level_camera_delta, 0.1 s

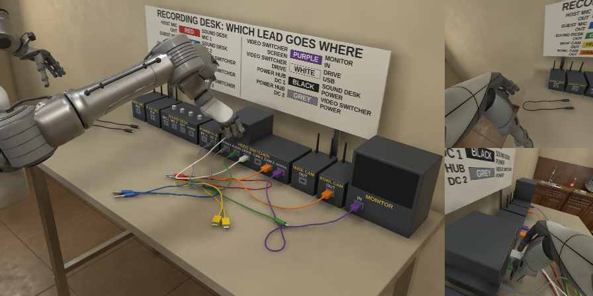R 36 637 1343, 25 93 28, 71 2 -70, 9, tips 17 32 122, 18 69 124, 7 47 75, -11 44 67. L -614 516 1579, 42 91 -2, -6 0 -100, 104, tips 9 10 133, 25 -112 135, 6 -113 135, -11 -113 131. Base. Camera 1609, 0 45 89, 100 0 0

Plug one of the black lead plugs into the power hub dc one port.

R500500500500500500501t500500500i500500500m500501503r500500503 L500500500 B500500500
